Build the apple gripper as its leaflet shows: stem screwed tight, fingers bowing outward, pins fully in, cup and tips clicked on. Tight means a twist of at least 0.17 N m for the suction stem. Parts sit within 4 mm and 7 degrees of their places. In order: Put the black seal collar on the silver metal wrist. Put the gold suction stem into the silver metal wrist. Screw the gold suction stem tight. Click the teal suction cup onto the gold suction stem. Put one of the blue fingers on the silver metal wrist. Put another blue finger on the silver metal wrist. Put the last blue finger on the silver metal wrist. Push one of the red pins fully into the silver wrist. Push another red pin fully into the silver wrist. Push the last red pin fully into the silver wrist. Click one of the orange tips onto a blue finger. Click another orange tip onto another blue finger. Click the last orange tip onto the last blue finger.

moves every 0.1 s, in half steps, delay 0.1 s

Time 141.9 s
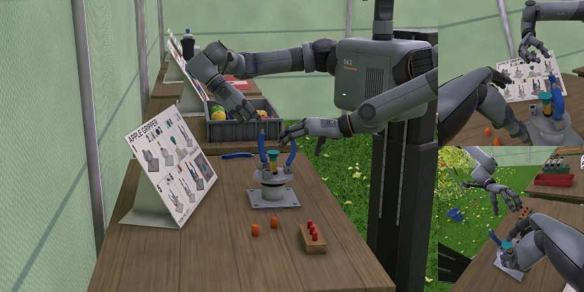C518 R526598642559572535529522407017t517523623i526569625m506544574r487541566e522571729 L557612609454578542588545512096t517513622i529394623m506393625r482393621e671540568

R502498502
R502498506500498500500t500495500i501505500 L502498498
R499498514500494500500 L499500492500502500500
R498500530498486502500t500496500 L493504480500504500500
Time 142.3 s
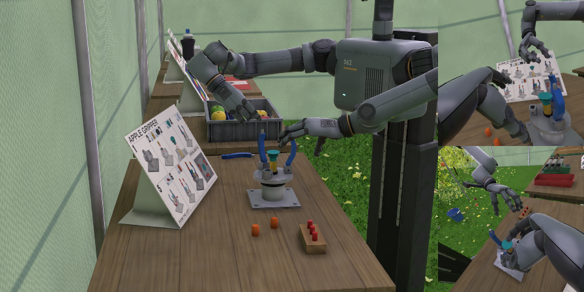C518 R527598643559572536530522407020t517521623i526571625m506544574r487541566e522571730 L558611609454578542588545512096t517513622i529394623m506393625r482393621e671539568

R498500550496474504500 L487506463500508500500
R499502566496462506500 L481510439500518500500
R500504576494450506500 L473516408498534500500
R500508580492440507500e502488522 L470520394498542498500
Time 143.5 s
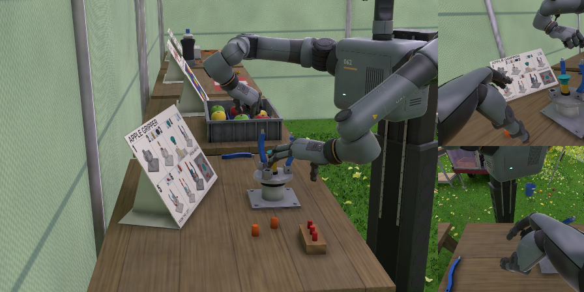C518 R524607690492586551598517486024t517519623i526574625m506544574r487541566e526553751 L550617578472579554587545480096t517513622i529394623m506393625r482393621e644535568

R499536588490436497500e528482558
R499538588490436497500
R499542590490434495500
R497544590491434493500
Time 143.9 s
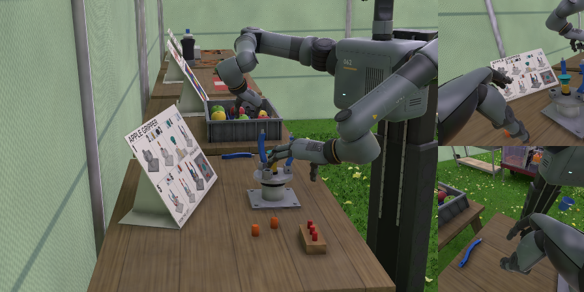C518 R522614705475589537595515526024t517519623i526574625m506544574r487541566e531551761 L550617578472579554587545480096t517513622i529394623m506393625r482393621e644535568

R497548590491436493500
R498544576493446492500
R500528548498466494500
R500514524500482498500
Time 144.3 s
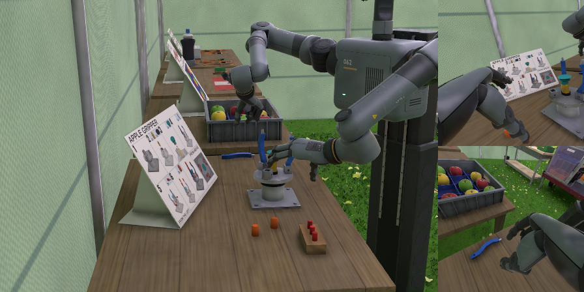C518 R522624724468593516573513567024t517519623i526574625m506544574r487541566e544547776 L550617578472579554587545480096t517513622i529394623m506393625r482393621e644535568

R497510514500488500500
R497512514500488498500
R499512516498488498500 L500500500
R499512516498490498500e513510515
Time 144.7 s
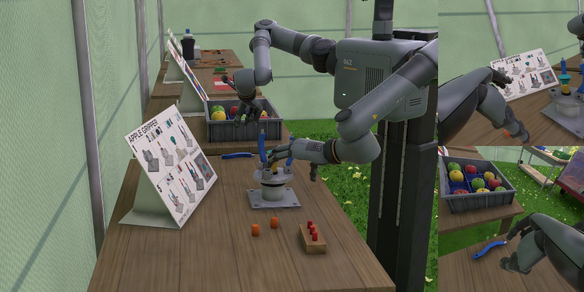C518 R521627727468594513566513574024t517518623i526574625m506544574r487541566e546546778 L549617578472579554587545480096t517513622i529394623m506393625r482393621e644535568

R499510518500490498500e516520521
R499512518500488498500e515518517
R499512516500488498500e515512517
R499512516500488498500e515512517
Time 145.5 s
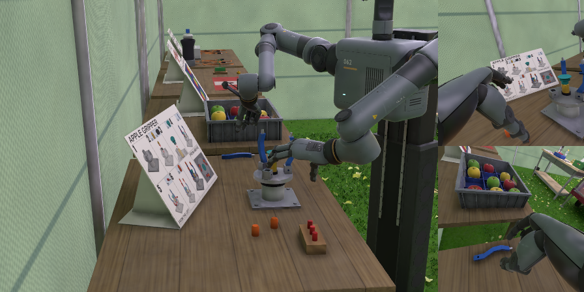C518 R521633735469595504551513585024t517518623i526574625m506544574r487541566e554548785 L549617578472579554587545480096t517513622i529394623m506393625r482393621e644535568

R499544534500468494500e533538534
R499556542500466494500
R499566536500470494500
R499566520500476496500
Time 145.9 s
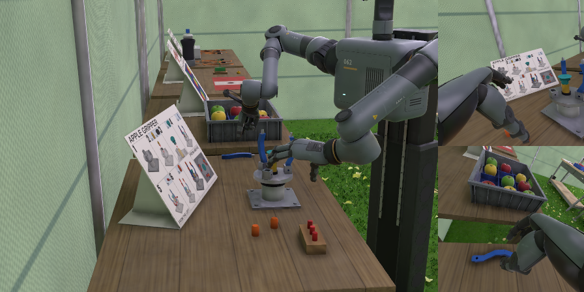C518 R520641741473596498534512593024t517518623i526574625m506544574r487541566e559554790 L550617578472579554587545480096t517513622i529394623m506393625r482393621e644535568

R499546508
R500528500500496500500t500501500i500499500e496520500
R502514500t500506499i499495499e498512500
Rt500501500i500499500e498500498
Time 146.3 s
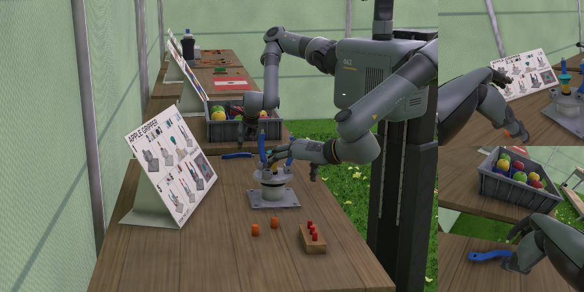C518 R520652744475597494523511597023t517519623i526574625m506544574r487541566e557555789 L549617578472579554587545480096t517513622i529394623m506393625r482393621e644535568

Rt500506499i499495499m500500499
Rt500499501i500501501m500500501
Ri500501500
Rm500500501
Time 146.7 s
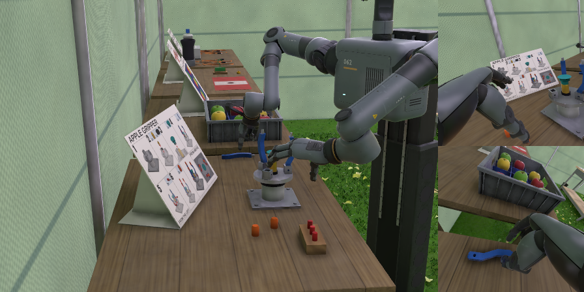C518 R521652744475597494523512597018t517522623i526571625m506544575r487541566e557555789 L549617578472579554587545480096t517513622i529394623m506393625r482393621e644535568

R500500500t500499500i500501500
R500504500
R500512498
R498520498
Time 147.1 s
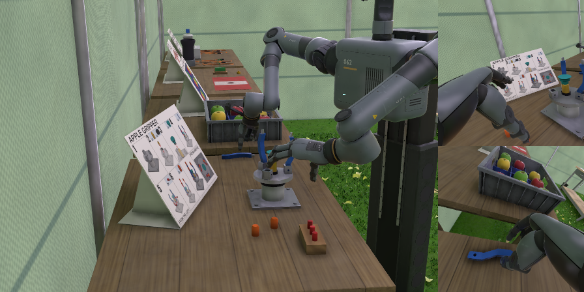C518 R520653744475597494523512597021t517521624i526572625m506544575r487541566e557558789 L550617578472579554587545480096t517513622i529394623m506393625r482393621e644535568

R498526500
R500530500
R500528500
R500520500
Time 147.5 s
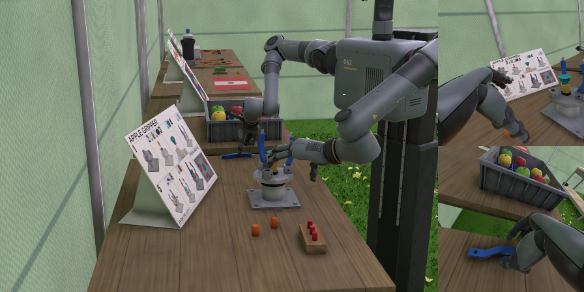C518 R520659743475597494523512597021t517521624i526572625m506544575r487541566e558566791 L549617578472579554587545480096t517513622i529394623m506393625r482393621e644535568

R502512500
hold
Rt500504500i500496500
Rt500505500i500495500
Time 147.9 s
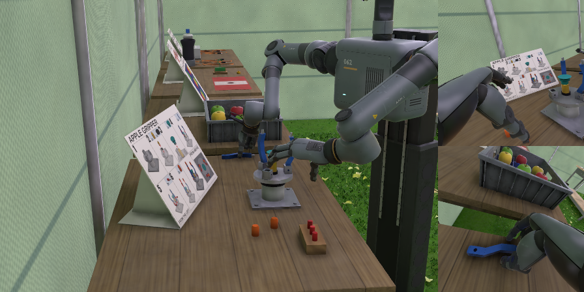C518 R520660743475597495523511597021t517521624i526572625m506544575r487541566e558568791 L550617578472579554587545480096t517513622i529394623m506393625r482393621e644535568

Rt500505500
Rt500504500i500494500
Rt500504500i500494500
Rt500504500
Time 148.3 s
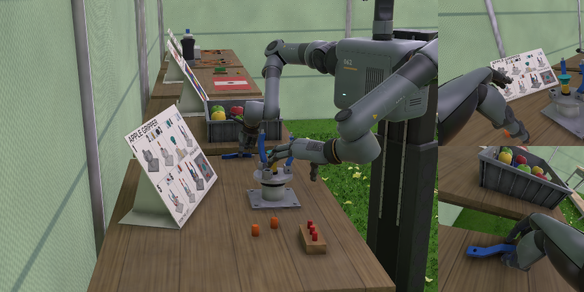C518 R520660743475597495523511597013t517526624i525569625m506544575r487541566e558568791 L550617578472579554587545480096t517513622i529394623m506393625r482393621e644535568

Rt500504500i499493500
Rt500504500i500493500
Rt500504500i499493499
Rt500504500i499492499
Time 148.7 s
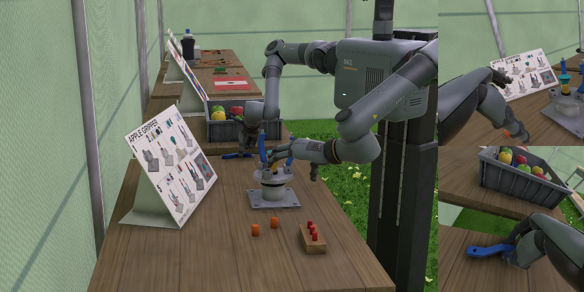C518 R520660743475597495523511597005t517531624i525562626m506544575r487541566e558568791 L550617578472579554587545480096t517513622i529394623m506393625r482393621e644535568

Rt500504500i500493499
Rt500503499i500496499
Rt501509497i499491496m500500497r500500498
Rt502514495i499486494r500500497
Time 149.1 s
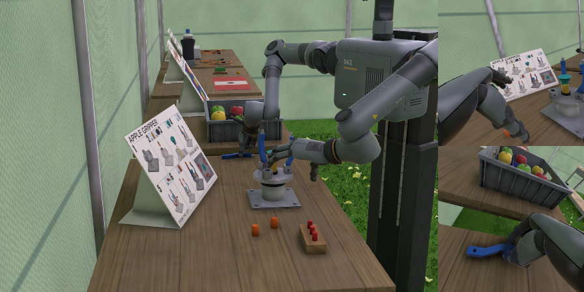C518 R520661743475597494523511597002t517533624i525559625m506544575r487541566e558568791 L550617578472579554587545480096t517513622i529394623m506393625r482393621e644535568

R500500498t502515495i499485494m500500497
R500496498t502515495i499485494m500500497r500500497
R498488500t502511497i499488496m500500497r500500497
R500476500t503506499i500493498m500500497
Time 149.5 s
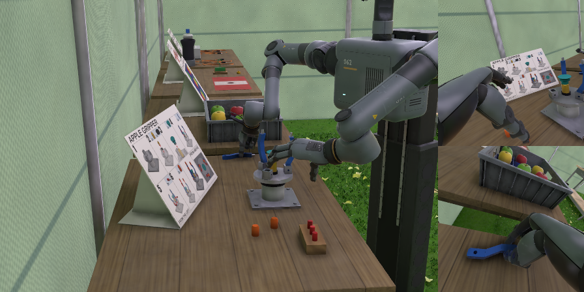C518 R520660743475597494523512597000t515535623i524558625m506544571r487541562e558567790 L549617578472579554587545480096t517513622i529394623m506393625r482393621e644535568

R500468500m500500497r500500497
R500464500m500500497
R500466500m500500497r500501497
R500476498t502507498m500500497
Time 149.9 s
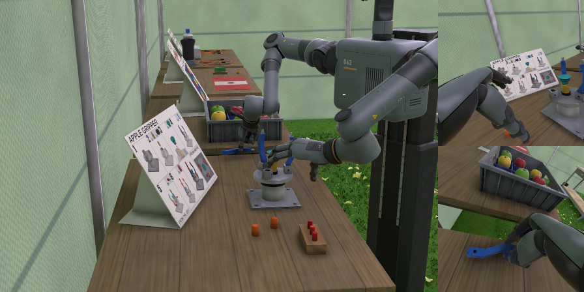C518 R520654743475597494523512597001t516533624i524558625m506544567r487541559e557556789 L550617578472579554587545480096t517513622i529394623m506393625r482393621e644535568

R500486500500500500500e498474494
R500494500
hold
hold
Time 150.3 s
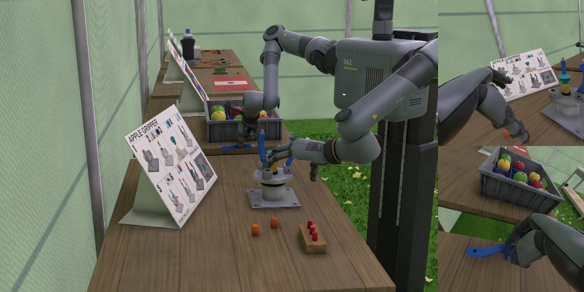C518 R520651743475597494523512597001t516533624i524558625m506544565r487542558e557553788 L549617578472579554587545480096t517513622i529394623m506393625r482393621e644535568

R500490500e491460485
R500478498500502500500e484430467
R495460486500512496500t502508498m500501499r500501500e486448473
R488444477499526490500t502507498e498508500
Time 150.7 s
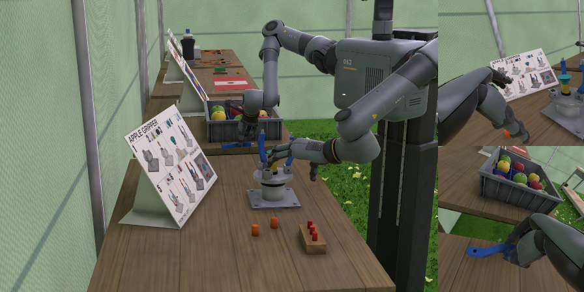C518 R520648743475597495525511596001t516533623i524558625m506544565r487542558e554544784 L549617578472579554587545480096t517513622i529394623m506393625r482393621e644535568

R482442467499534486500t502508498
R481452459499536484500t502509497i499491496r500500499e492634525
R478456449497534484500t502511497i499489496e474628496 Le502500500
R478456441497534482500t503513496i499487495e458574471
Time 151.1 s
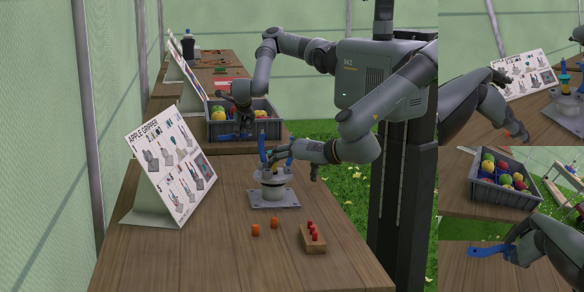C518 R517638737482598499545509589001t517534623i524558625m506545564r486542557e554558787 L550617578472579554587545480096t517513622i529394623m506393625r482393621e644535568

R477456434497538482500t503514495i499486494e442516450
R477454430495540482500t503515495i499485494r500501500e440480444
R474450422491548483500e444476444
R471446412487556481500e448486442
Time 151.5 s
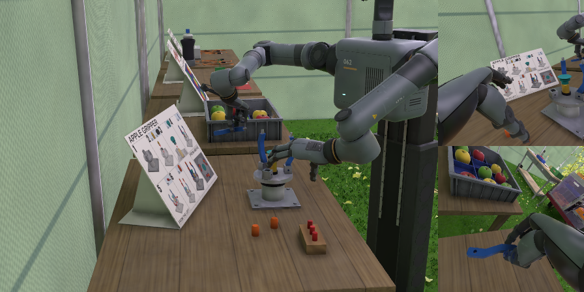C518 R512627722496600500571503570000t516534623i524558625m506545564r486543556e540564775 L549617578472579554587545481096t517513622i529394623m506393625r482393621e644535568

R473446406482560479500e456502443
R475450404480562479500e467510454
R481454405479562482500
R485458407477562484500
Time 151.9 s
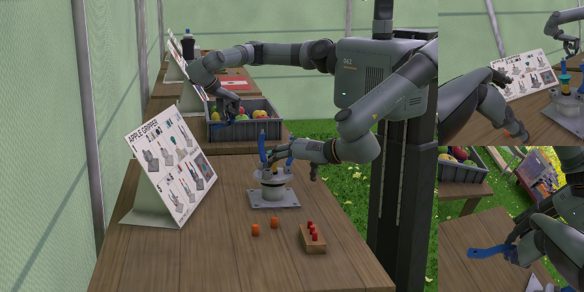C518 R506616701508599487595497532000t516534623i524558625m506545564r486543557e533565765 L549617578472579554587545480096t517513622i529394623m506393625r482393621e644535568

R491460410475562488500
R496462414473564492500
R500466416471564494500
R504470417472564496500
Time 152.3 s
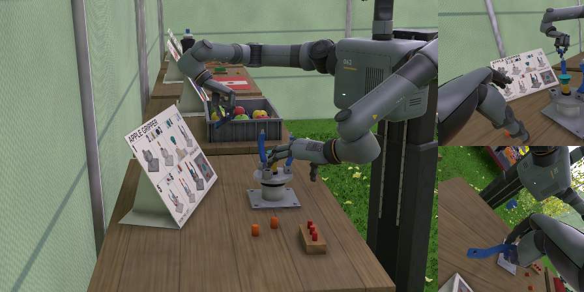C518 R505607682505594467599490487000t516534623i524558625m506545564r486543557e533565765 L549617578472579554587545480096t517513622i529394623m506393625r482393621e644535568

R508472419472562500500e527476536
R512474421470562504500
R518478422473564508500
R522482424475564510500t505515495
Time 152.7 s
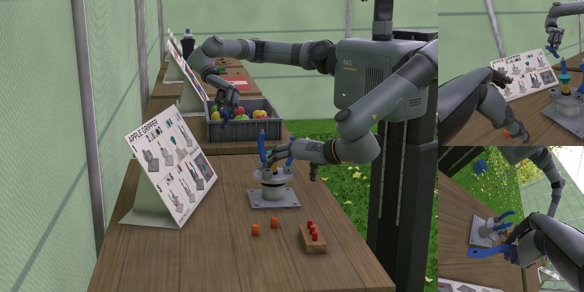C518 R506602666489587452586485452000t516534623i524558625m506545564r486543557e537561771 L549617578472579554587545480096t517513622i529394623m506393625r482393621e644535568

R523484436477554512500
R521490452481542511500
R513494465487530509500
R514496473488522507500
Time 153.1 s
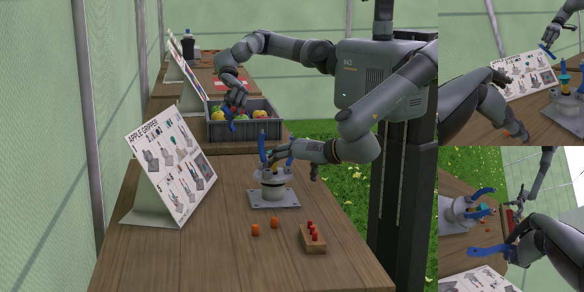C518 R509598653464578449563480425001t517534623i524558625m506545564r486543557e542554776 L550617578472579554587545480096t517513622i529394623m506393625r482393621e644535568

R510498479492520507500
R513496481492518507500
R516496479492516507500
R518498477492516507500t504513496i499487495e490538495
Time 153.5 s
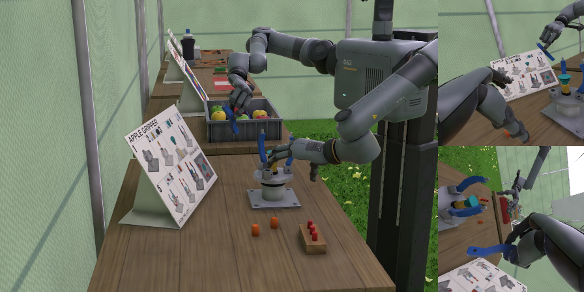C518 R512596647452573451551477417001t517534623i524558625m506545564r486543557e542554776 L549617578472579554587545480096t517513622i529394623m506393625r482393621e644535568

R520502470493522509500t504511497i499488496e481580489
R523502464491532511500t503510497i499490496e478628472
R527500456489542515500t503512496i499488495
R530496450490552521500t503514496i499486495
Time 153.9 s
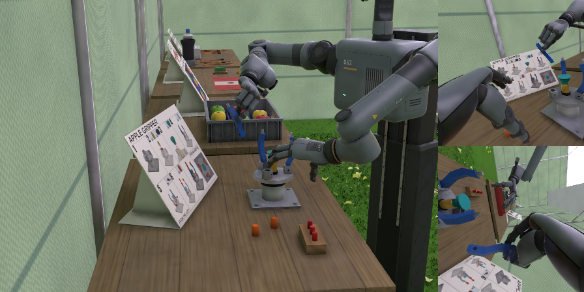C518 R517596640440567457536475410001t517534623i524558625m506545564r486543557e537578769 L549617578472579554587545480096t517513622i529394623m506393625r482393621e644535568

R538500443490556523500t503515495i499485494
R546502440492558525500
R550508442494560527500
R554514444498560528500
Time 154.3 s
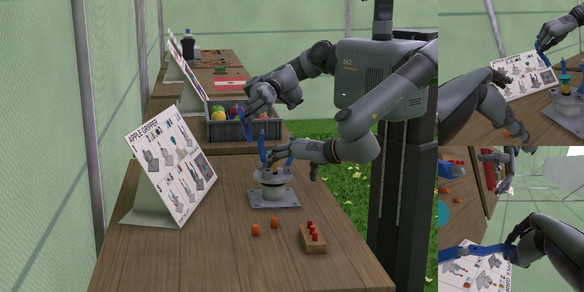C518 R524596629418553482502471404001t517534623i524558625m506545564r486543557e535604737 L549617578472579554587545480096t517513622i529394623m506393625r482393621e644535568

R554522448502560528500
R549528456504556526500
R540534467506548522500e562534389
R530542478505540518500e576544422
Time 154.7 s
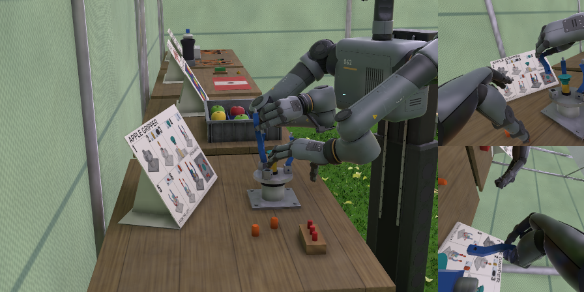C518 R534600620409537519469468411001t517534623i524558625m506545564r486543557e544612706 L550617578472579554587545480096t517513622i529394623m506393625r482393621e644535568

R521544486505530512500t503512496i499487495e565536451
R512536493505518508500t503514495i499485494e536518475
R504528498502508504500t503515495
R500520500t503512496i499487495
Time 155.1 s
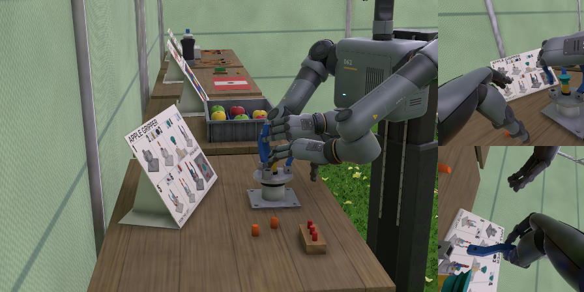C518 R538608618412529537455467417001t517534623i524558625m506545564r486543557e554617699 L550617578472579554587545480096t517513622i529394623m506393625r482393621e644535568

R498514500t502507498i499492497m500500499
R500508500t502506499i499493498
R500504500m500500501
Rt502507498m500500501r500499500
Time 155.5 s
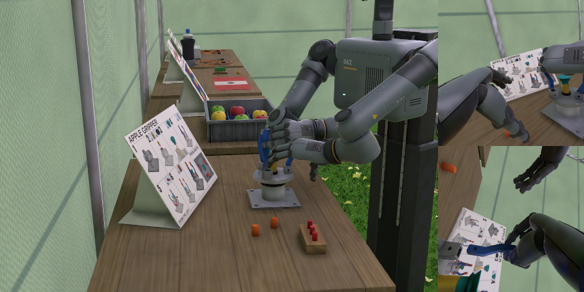C518 R538611618412529537454467418002t517533623i524558625m506545563r486543557e554617700 L549617578472579554587545480096t517513622i529394623m506393625r482393621e644535568

hold
hold
R500504502504500500500
R500506502508500499500
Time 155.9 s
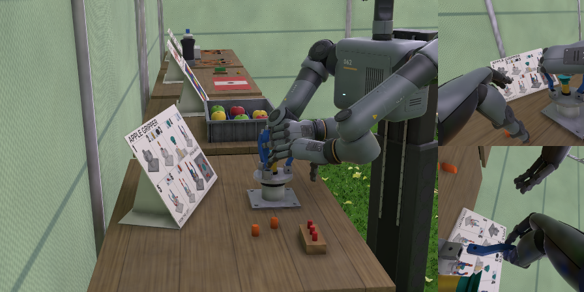C518 R538611618412529537454467418002t517533623i525558625m506545564r486542557e554617700 L549617578472579554587545480096t517513622i529394623m506393625r482393621e644535568

R500508502510498499500
R502508502510498499500
R502508502
R500508500
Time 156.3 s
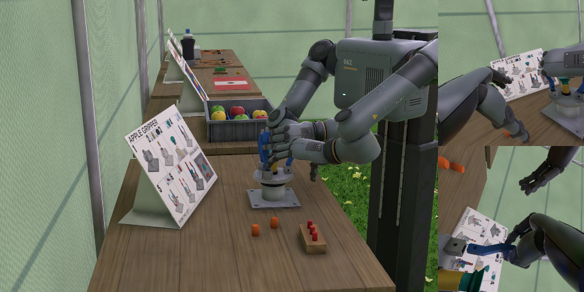C518 R538612618412526539455473415002t517533623i525558625m506545564r486542557e554618700 L549617578472579554587545480096t517513622i529394623m506393625r482393621e644535568

R500506500
R500506500
R500506500
R500508500
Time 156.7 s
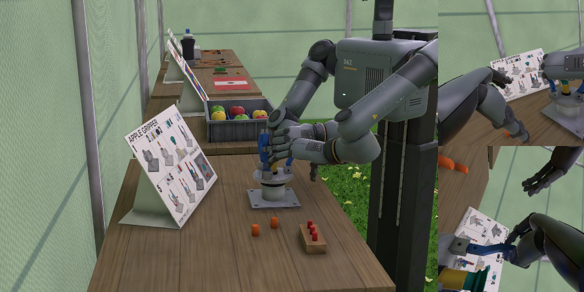C518 R538614618412526539455473415002t517533623i525558625m506545564r486542557e555618700 L549617578472579554587545480096t517513622i529394623m506393625r482393621e644535568

hold
hold
hold
R500502500
R500508500
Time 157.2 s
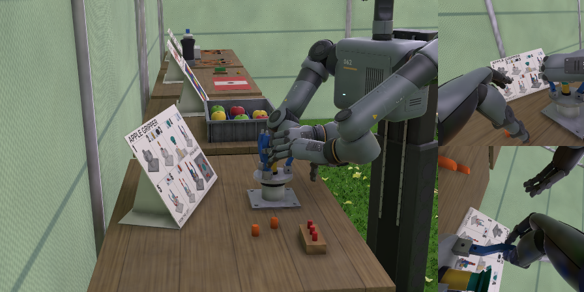C518 R538615618412526539455473415002t517533623i525558625m506545564r486542557e555618701 L549617578472579554587545480096t517513622i529394623m506393625r482393621e644535568

R500514500
R500516500
R500518502
R500518502
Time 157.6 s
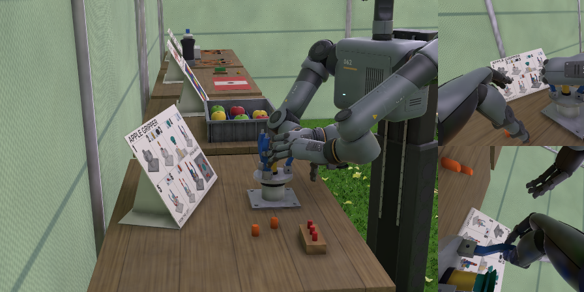C518 R538618618412526539455473415002t517533623i525558625m506545564r486542557e556619701 L549617578472579554587545480096t517513622i529394623m506393625r482393621e644535568

R500516500
R500512500t500507498r500500501
hold
Rt501508498i499491497
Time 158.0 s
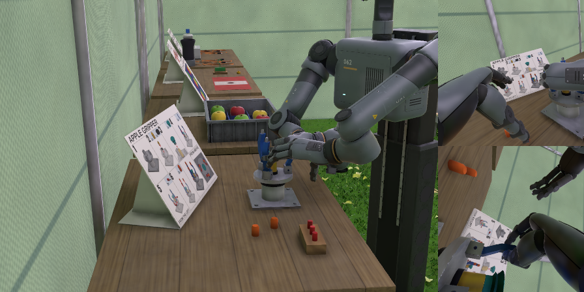C518 R538621618411526538455473415001t516534623i525558625m506545564r487542557e556620702 L550617578472579554587545480096t517513622i529394623m506393625r482393621e644535568

Rt503509498i499489496r500500499
Rt503511497i499488495
Rt504513496i499485494
Rt504514495i499484493m500500499
Rt503511497i499488496
Rt501503499i500496499m500501500
Rt500499500i500501500m500500501
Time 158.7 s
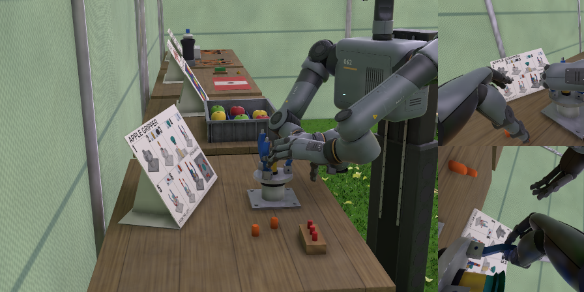C518 R538621618411526538455473415001t516535623i524558625m506545563r486542556e556620702 L550617578472579554587545480096t517513622i529394623m506393625r482393621e644535568

Rt500498500i500501500
Rt500498500i500502500
Rt500498500i500502500
R500498500t501494500i501506499m500500501r500499502
Rt501492500i501508499m500499505r500499505
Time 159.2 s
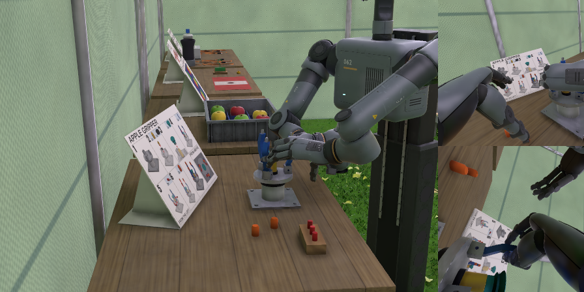C518 R538621618412526539455473415005t515531623i525561625m506545564r486542556e556620702 L549617578472579554587545480096t517513622i529394623m506393625r482393621e644535568

Ri501507500m500499507r500500506
Rm500499507r500499506
Rm500500506r500499505
R506498498r500499504
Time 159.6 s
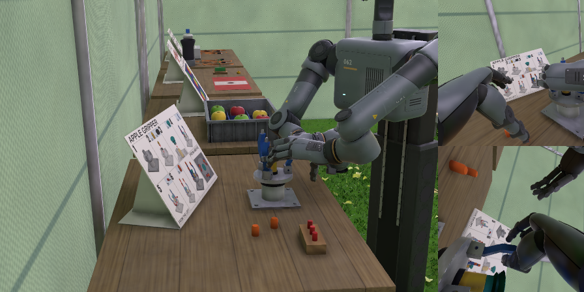C518 R538621618412526539455473415015t516524623i526569625m506543572r487541563e556620702 L549617578472579554587545480096t517513622i529394623m506393625r482393621e644535568

R516496495
R527492490
R533490486
R529492486
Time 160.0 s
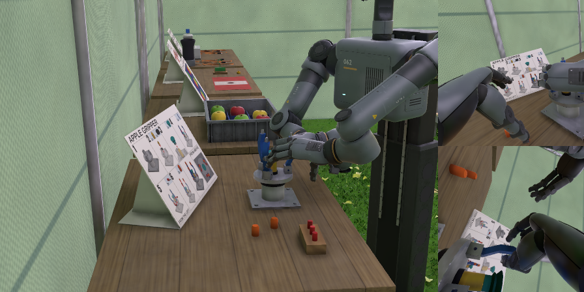C518 R542620617412526538455473415016t516524623i526569625m506544574r487540566e559620698 L549617578472579554587545480096t517513622i529394623m506393625r482393621e644535568

R519494491
hold
R502498500
hold
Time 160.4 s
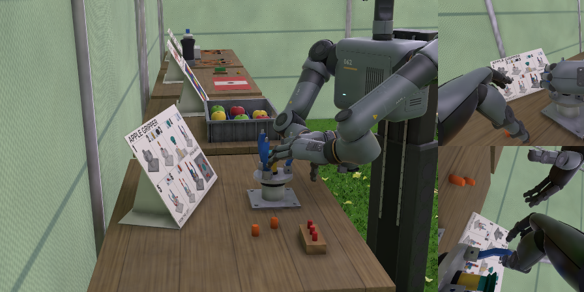C518 R545619615412526539455473415016t516524623i526569625m506544574r487540566e560620696 L549617578472579554587545480096t517513622i529394623m506393625r482393621e644535568

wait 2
Lm500507500r500502500
Lm500533495r502520501
Li500501500m500555474r504551488
Lm500552458r505562459
